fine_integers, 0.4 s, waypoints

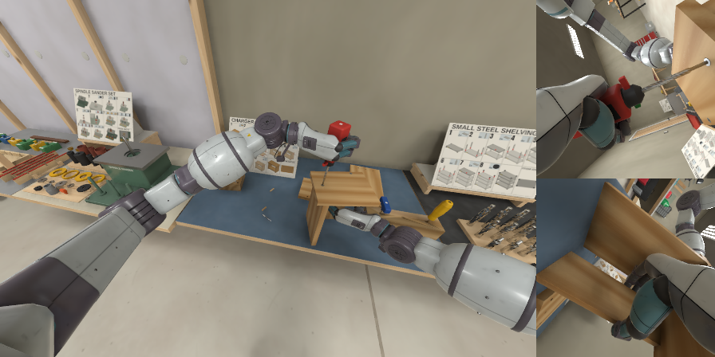R 745 -150 925, 97 24 1, -24 97 -2, 73, tips 22 10 153, 30 104 155, 6 104 154. L 706 -127 1182, 53 -85 -4, 84 53 -13, 0, tips 13 -56 141, 27 -38 131, 8 -44 97. Base. Head 13 41. Camera 201 19 1442, 74 17 -65, 22 -98 0
74531,-14999,92473,-1997,15544,1773,7322,2150,1017,15335,2986,10369,15456,558,10389,15449,70562,-12657,118190,7257,15226,-8741,0,1280,-5631,14059,2739,-3826,13105,765,-4371,9699,0,0,0,2219,7142

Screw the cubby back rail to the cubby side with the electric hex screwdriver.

74673,-14967,92424,-2172,15533,1925,5871,2537,5302,14536,2992,7563,14977,570,8886,15167,70562,-12657,117990,7532,15045,-9017,0,1744,-7491,13275,2675,-3460,12782,852,-3852,9263,4,26,1,2217,7142
